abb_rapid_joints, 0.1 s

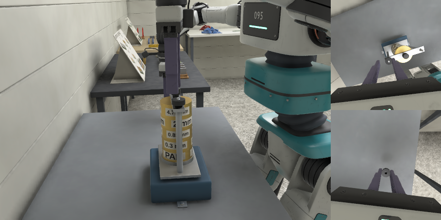R joints 95 77 -109 126 -98 78 -111, 345 -330 84, 1 0 -100, -33 -94 -1, 30. L joints 105 42 -82 98 104 -105 -141, 451 195 296, 0 0 -100, -34 -94 0, 44. Torso joints 362. Base. Camera 612 837 473, -20 -92 -34, -97 23 -4
T_ROB_R: MoveAbsJ [94.8,77.2,-108.7,125.8,-97.7,77.6,-111.3], vmax, fine, tool0;
T_ROB_R: g_MoveTo 30.0;
T_ROB_L: MoveAbsJ [104.5,41.6,-82.3,98.0,103.7,-105.4,-141.2], vmax, fine, tool0;
T_ROB_L: g_MoveTo 44.0;
Set_torso [361.7];
Set_base [0.0,0.0,0.0];

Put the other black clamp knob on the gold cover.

T_ROB_R: MoveAbsJ [100.9,69.7,-109.0,127.2,-92.2,80.7,-112.0], vmax, fine, tool0;
T_ROB_R: g_MoveTo 20.3;
T_ROB_L: MoveAbsJ [108.8,42.6,-86.3,90.6,104.5,-106.0,-145.7], vmax, fine, tool0;
Set_base [-0.1,0.0,0.0];
